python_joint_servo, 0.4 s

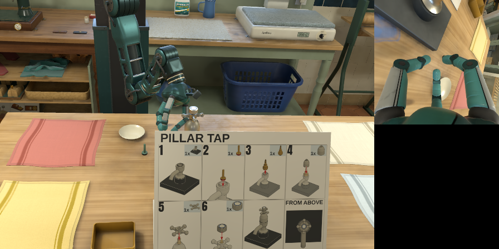R joints -32 11 139 0 -110 106, 456 125 69, 62 -34 -70, -11 -93 35, 30, tips 0 -23 153, 20 11 152, -20 12 152. Torso joints 561. Base. Camera 1394 -32 716, -81 19 -55, 19 98 7
arm.servo_j([-0.554, 0.195, 2.418, -0.007, -1.913, 1.858])
arm.gripper.move(0.030)
arm.move_thumb(0.000, -0.023, 0.153)
arm.move_index(0.020, 0.011, 0.152)
arm.move_middle(-0.020, 0.012, 0.152)
torso.move(0.561)
base.move(0.000, 0.000, 0.000)

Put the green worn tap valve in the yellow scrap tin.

arm.servo_j([-0.522, 0.183, 2.427, 0.016, -1.912, 1.841])
arm.move_thumb(0.000, -0.024, 0.152)
arm.move_middle(-0.021, 0.012, 0.152)
